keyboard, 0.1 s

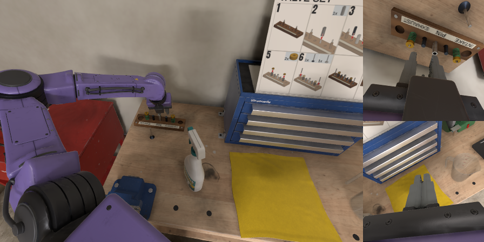R 422 274 129, 38 64 67, 87 1 -50, 4. L -82 540 548, 6 93 36, -100 7 0, 27. Base. Head 35 48. Camera 1546, 0 74 67, 100 0 0

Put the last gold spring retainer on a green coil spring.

R> x1 L> a6 s5 k2 q3
